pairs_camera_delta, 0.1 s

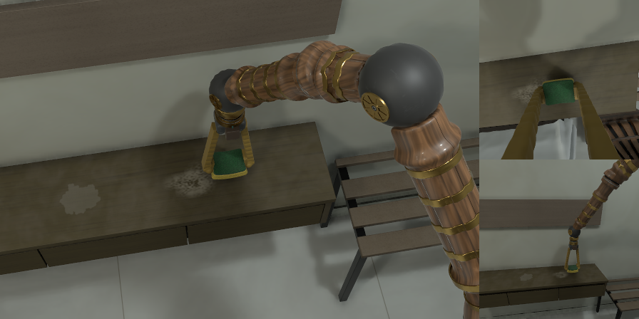R -30 4 1861, -3 49 87, 98 -15 12, 81. Camera 1686, 2 -48 -87

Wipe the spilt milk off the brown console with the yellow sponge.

position x=+51 y=-6 z=+4 rotation rx=+0.0 ry=+0.6 rz=-0.4 grip=-1
